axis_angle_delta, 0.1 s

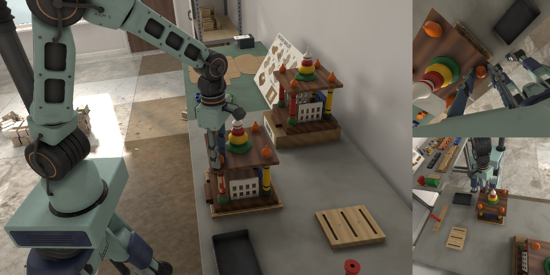R 389 157 210, 0 0 -100, -34 -94 0, 37. Base. Camera 471 -564 765, -13 82 -55, 99 9 -10

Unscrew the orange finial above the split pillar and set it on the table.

position: 0.0 0.0 0.1; rotation: 0.00 0.00 -1.00 30.0
base: 0.0 0.0 0.0
